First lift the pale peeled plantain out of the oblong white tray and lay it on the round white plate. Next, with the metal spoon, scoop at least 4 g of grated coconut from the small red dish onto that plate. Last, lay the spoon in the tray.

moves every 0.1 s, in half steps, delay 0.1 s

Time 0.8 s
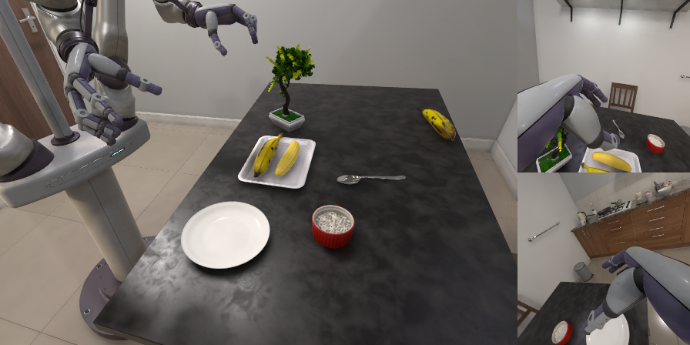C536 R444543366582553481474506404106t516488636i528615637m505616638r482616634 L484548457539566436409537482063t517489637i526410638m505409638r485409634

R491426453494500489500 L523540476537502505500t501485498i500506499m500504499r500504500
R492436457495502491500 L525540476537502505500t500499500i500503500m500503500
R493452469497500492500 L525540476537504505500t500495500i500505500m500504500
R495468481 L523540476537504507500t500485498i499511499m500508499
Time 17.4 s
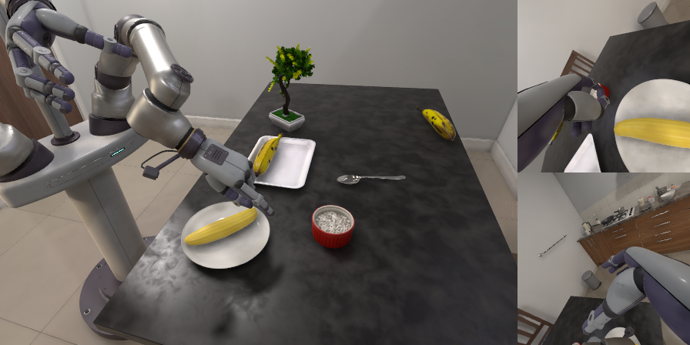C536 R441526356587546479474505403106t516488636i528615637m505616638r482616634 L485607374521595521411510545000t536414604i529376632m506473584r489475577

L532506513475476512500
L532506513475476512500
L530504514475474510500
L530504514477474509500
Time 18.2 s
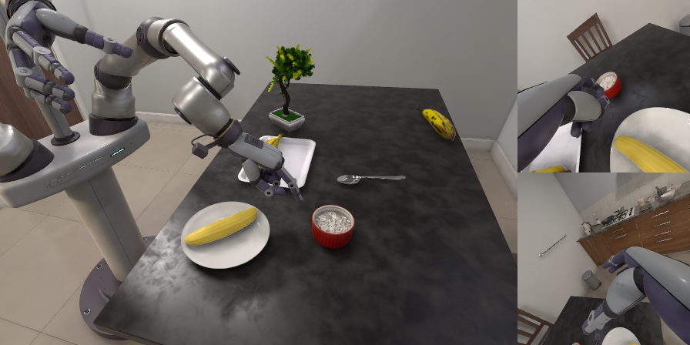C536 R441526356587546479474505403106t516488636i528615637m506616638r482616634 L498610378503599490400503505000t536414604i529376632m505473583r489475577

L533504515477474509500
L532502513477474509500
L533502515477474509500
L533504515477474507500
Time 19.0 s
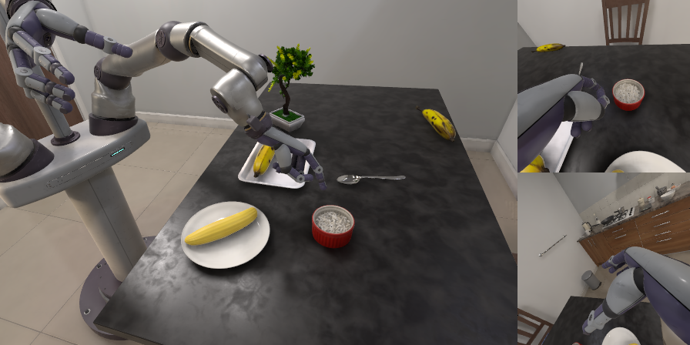C536 R441526356587546479474505403106t516488636i528615637m506616638r482616634 L513610384500590457407484467000t536414604i529376632m505473583r489475577

L535500517477474507500
L535500519477474507500
L535502521477472509500
L535500521477472509500
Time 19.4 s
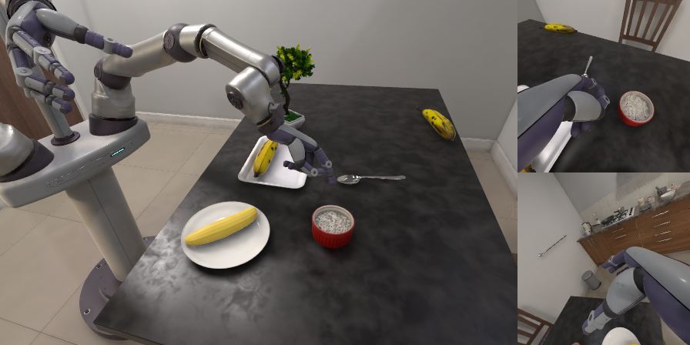C536 R441526356587546479474505403106t516488636i528615637m506616638r482616634 L521610387505581442417471453000t536414604i529376632m506473583r489475577

L535500521477474507500
L535500521479474507500
L535500521479474507500
L536500523477474507500
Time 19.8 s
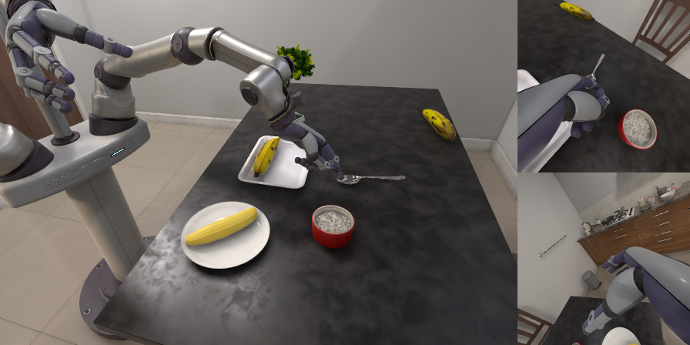C536 R441526356587546479474505403106t516488636i528615637m506616638r482616634 L529610391513571431430458443000t536414604i529376632m505473583r489475577

L536500525477472507500
L536500525477472507500
L534500523477474507500
L532500524481476505500
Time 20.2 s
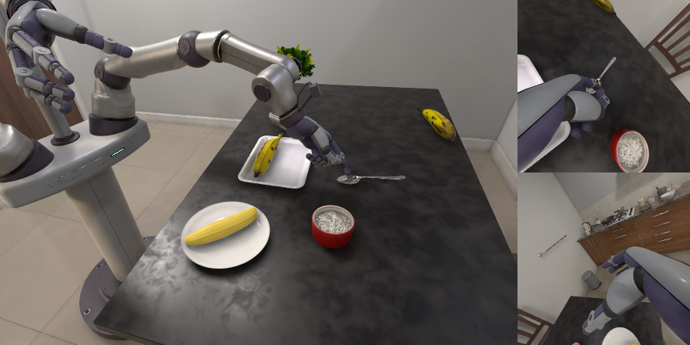C536 R441526356587546479474505403106t516488636i528615637m505616638r482616634 L537609396525559423445443438000t536414604i529376632m505473583r489475577

L527498518482480505500
L518498513488486504500
L512500510492492501500
L505500503496496501500
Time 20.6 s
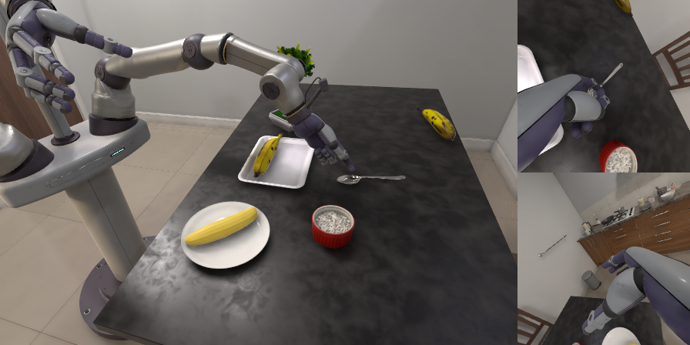C536 R441526356587546479474505403106t516488636i528615637m505616638r482616634 L542609399532553421454436439000t536414604i529376632m505473583r489475577

hold
hold
hold
L498506500
L494516501
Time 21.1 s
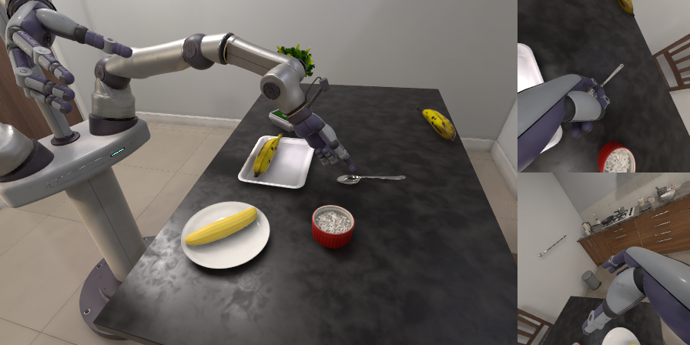C536 R441526356587546479474505403106t516488636i528615637m505616638r482616634 L542609399533552421455436438000t536414604i529376632m506473583r489475577

L492526501
L490532501
L492532503
L494528503
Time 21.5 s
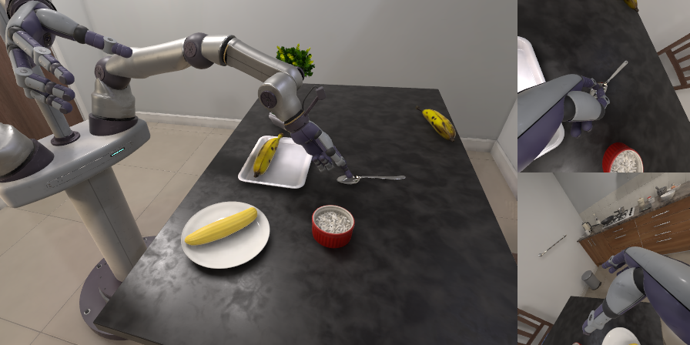C536 R441526356587546479474505403106t516488636i528615637m505616638r482616634 L540615400533552421454436438000t536414604i529376632m505473583r489475577

L496520501
L493512497
L487508492501502504500i500500501
L478506489501504506500
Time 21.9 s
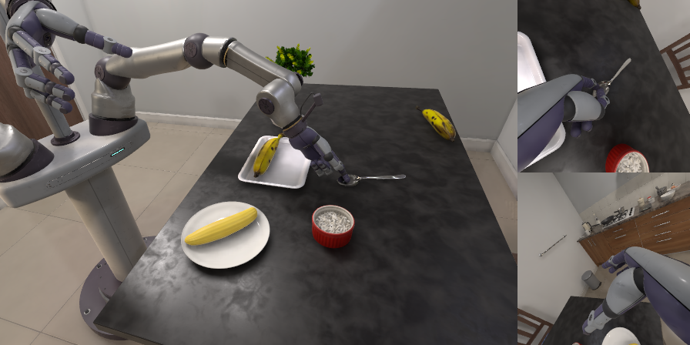C536 R441526356587546479474505403106t516488636i528615637m506616638r482616634 L539618399532552421454436439000t536414604i529378633m505473583r489475577

L471504482501504508500i500498500
L468502474501504508500
L466502465501506510500i500501500
L464502461499506510500i500502500
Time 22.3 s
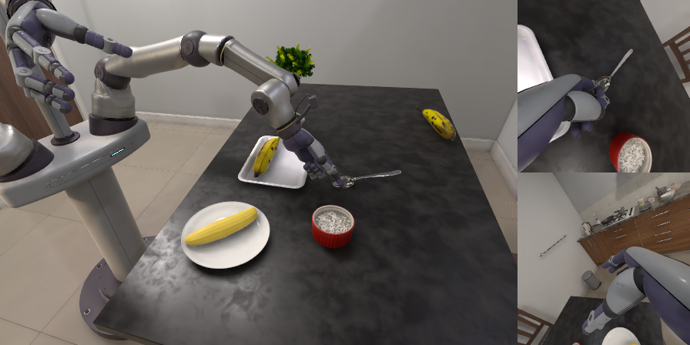C536 R441526356587546479474505403106t516488636i528615637m506616638r482616634 L532617394527555421455435439000t536414604i529376633m505473583r489475577

L463504455499506508500i500501500
L460500451501508508500i500497498
L460500451501506508500
L456500452499506508500i500497498
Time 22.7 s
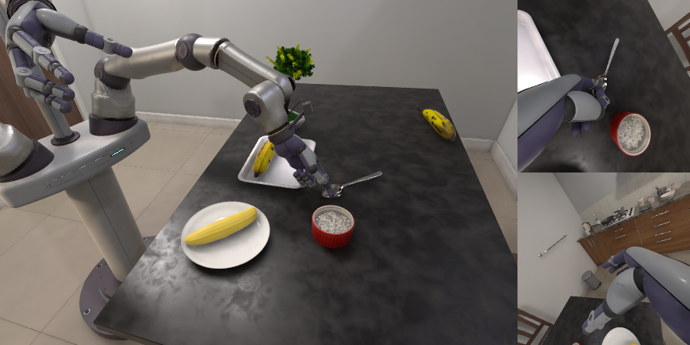C536 R441526356586546479474505403106t516488636i528615637m505616638r482616634 L524617384521557420455433441000t536414604i529376632m506473583r489475577

L455502456501506508500i500499500
L454502460501506510500
L449502467499506510500
L444502474499506508500
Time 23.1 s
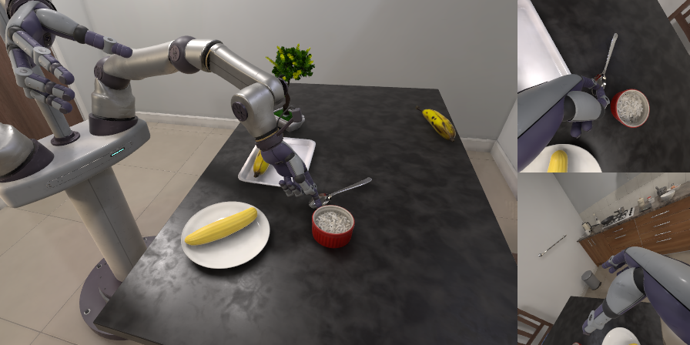C536 R441526356587546479474505403106t516488636i528615637m506616638r482616634 L514616376515559420456432442000t536414604i530374632m505473583r489475577

L441502485501506508500i500501500
L438502493501506508500
L440502505499506508500
L439502511499506508500
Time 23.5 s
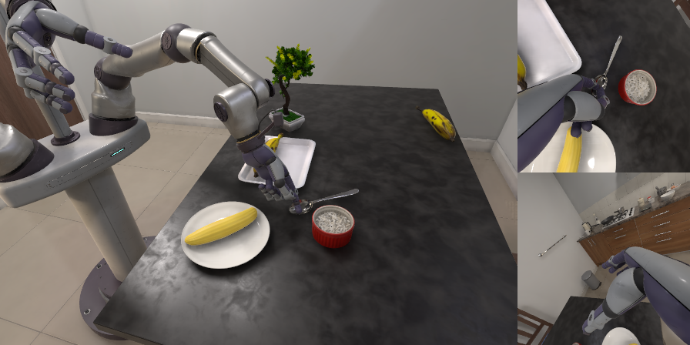C536 R441526356587546479474505403106t516488636i528615637m505616638r482616634 L501616375509560420456430443000t536414604i529376633m505473583r489475577

L440502519501504508500i500500501
L443502523501504508500
L445502526i500498500
L446502528501504506500i500500499
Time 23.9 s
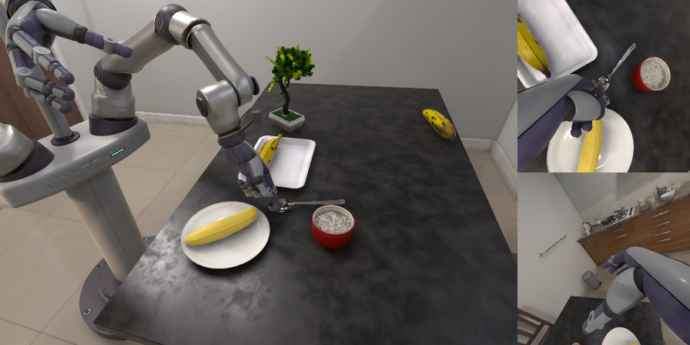C536 R441526356587546479474505403106t516488636i528615637m505616638r482616634 L489616379505560420457429444000t536414604i529378634m506473583r489475577

L446502530501504508500i500501500
L448502532i500500499
L452502531501502506500i501495498
L456502531501504506500i501494497
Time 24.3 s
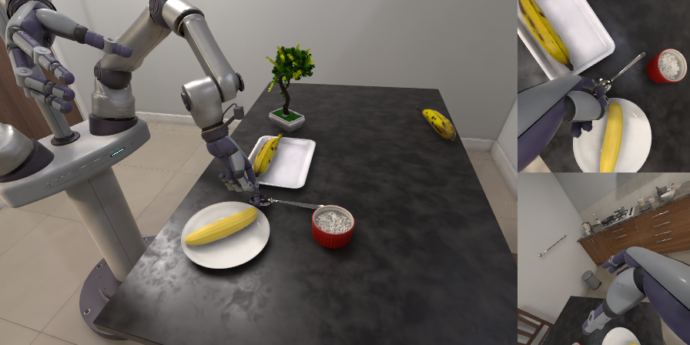C536 R441526356587546479474505403106t516488636i528615637m506616638r482616634 L477616386501561421458428444000t536414604i529380634m505473583r489475577

L461502526i501493497
L463502524501502504500i501494497
L469502521501502506500
L474504518i501495498
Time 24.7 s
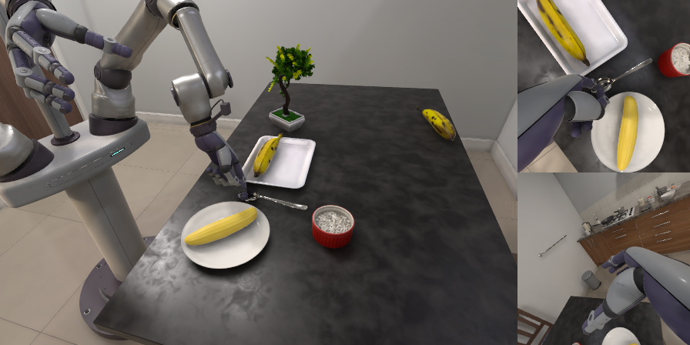C536 R441526356587546479474505403106t516488636i528615637m505616638r482616634 L470615391499561421458428445000t536414604i529376632m505473583r489475577

L483504511i500497499
L489504506
L493506505i500497499
hold
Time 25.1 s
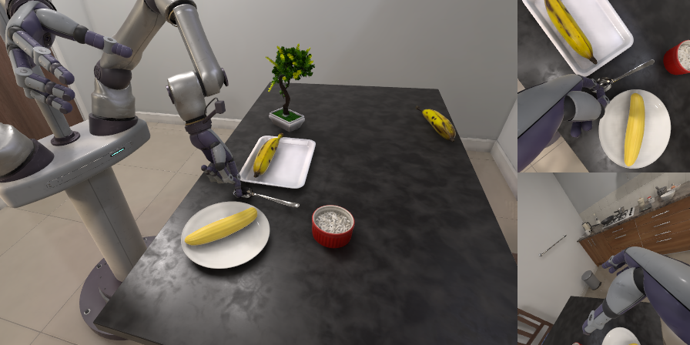C536 R441526356587546479474505403106t516488636i528615637m506616638r482616634 L467615393498561421458428445000t536414604i529376633m506473583r489475577

hold
hold
Li501496498
hold
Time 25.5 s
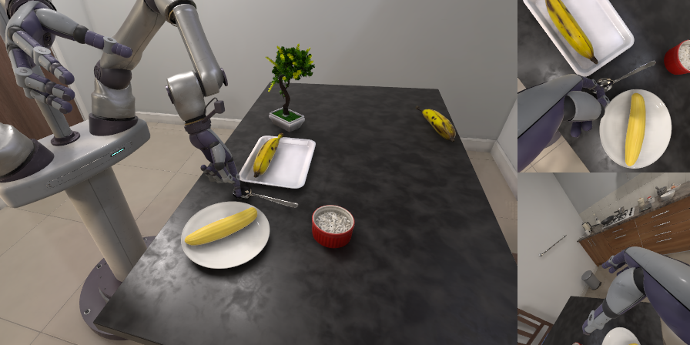C536 R441526356587546479474505403106t516488636i528615637m505616638r482616634 L467615393498562421458428445000t536414604i529376633m505473583r489475577

Li501495497
Li501496498
Rr501488502
Rr503462498
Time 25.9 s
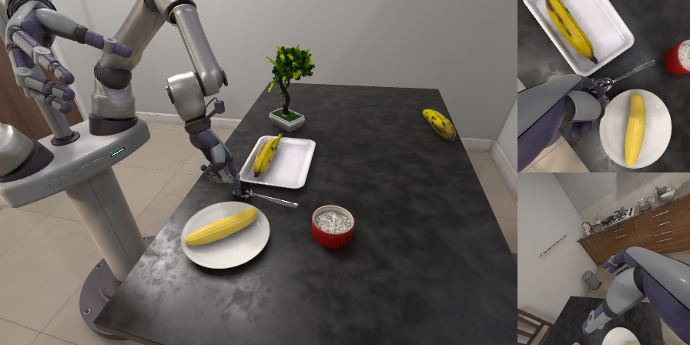C536 R441526356587546479474505403106t516488636i528615637m506616638r483614634 L467615393498561421458428445000t536414604i529376633m506473583r489475577

Rr506428475
Rr505430456
hold
Rr501486481
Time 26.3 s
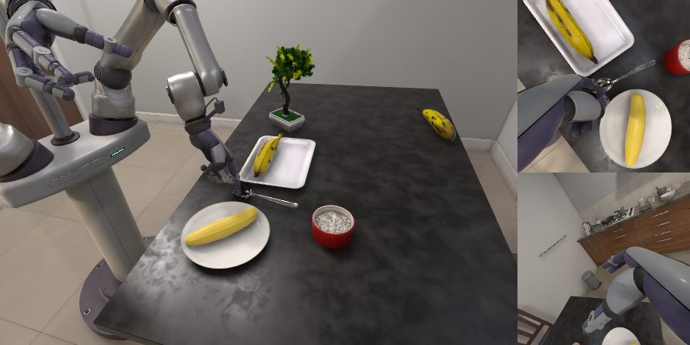C536 R441526356587546479474505403106t516488636i528615637m505616638r489535598 L467615393498562421458428445000t536414604i529376633m506473583r489475577

Rr500496490
Rt500501500i500499500m500499500
R504502499498500502500t500506501i499494501m500493500 L500504500
R508504501495496505500t500512501i499488501m500488500r500499498 L502504500501498504500
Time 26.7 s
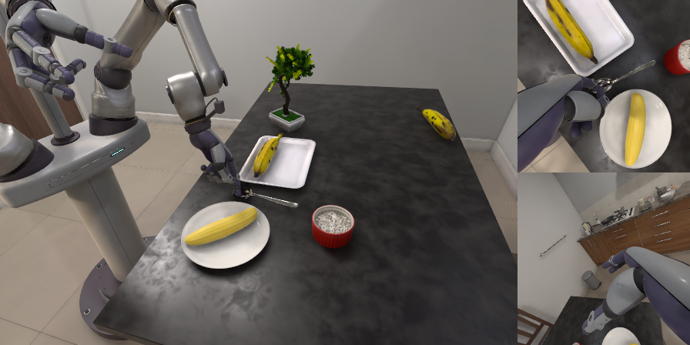C536 R442527356586546479474504403106t517490636i528613638m506614638r489531589 L467615393498562421458428445000t536414604i529376633m505473583r489475577

R515506506489490508500t500515501i499487500m500488500 L502504498500494502500i501496498
R521510507485486510500t500513500i499489500m500488500 L504504497498490502500
R530514510482482515500t500511500i499490500m500488500 L506502497498488502500
R534516511478480517500t500512500i499489500m500488500 L506500497498488502500
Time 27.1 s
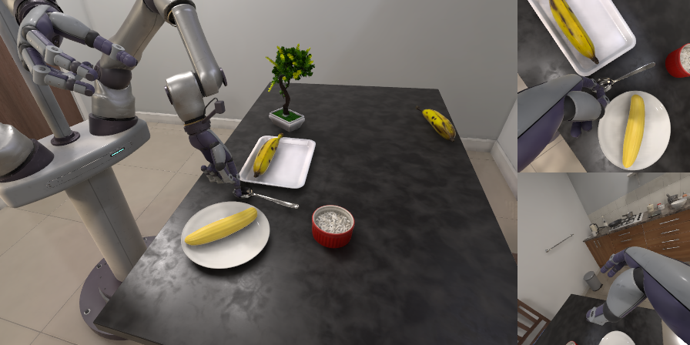C536 R446529357584551483484492402075t517506637i527598638m506598638r489531588 L468615393503562421462428442000t536414604i529376633m506473583r489475577

R534516511476478518500t500513500i499490500m500488500 L504496497500492502500
R534516513476478518500t500511500i499490500m500488500 L504490499500494502500
R534518513476478518500t500509500i499488500m500488500 L502480498
R535518515476478518500t500509500i499488500m500488500 L502468500i500502501
